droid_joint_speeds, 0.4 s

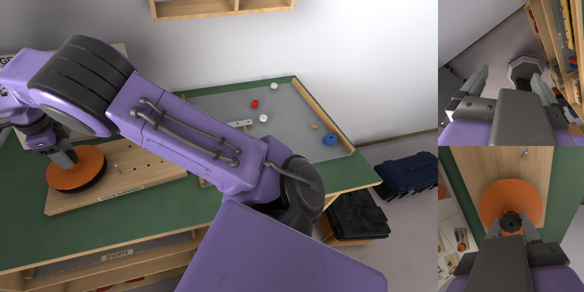R joints 128 -14 -8 64 38 -76 150, 625 -174 909, 0 0 -100, -77 64 0, 44. L joints 165 -13 -11 120 35 -58 -6, 429 277 950, 0 0 -100, 0 -100 0, 94. Torso joints 673. Base. Head -62 51. Camera 87 -67 1384, 30 -56 -77, -88 -47 0

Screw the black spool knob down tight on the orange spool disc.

[0.01, 0.19, 0.28, 0.00, -0.40, 0.05, -1.62, 0.37, -0.01, 0.00, 0.00, -0.01, 0.00, 0.00, 0.00, 0.00, 0.000, 0.000, 0.000, 0.000, 0.00, 0.00]
